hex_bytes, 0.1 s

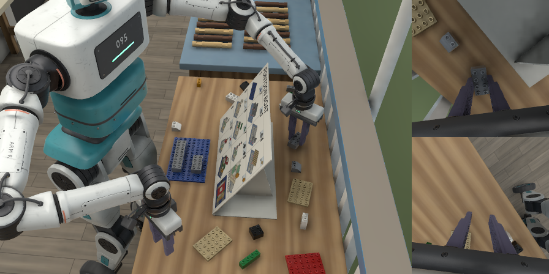R -123 985 582, 0 100 0, -64 0 77, 39. L 298 1031 1011, 4 100 6, -79 0 62, 30. Base. Camera 1067, -1 71 70, 100 1 0

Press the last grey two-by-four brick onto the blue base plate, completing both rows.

800800800800800800B1081B8026F08038007D6FD9800800800
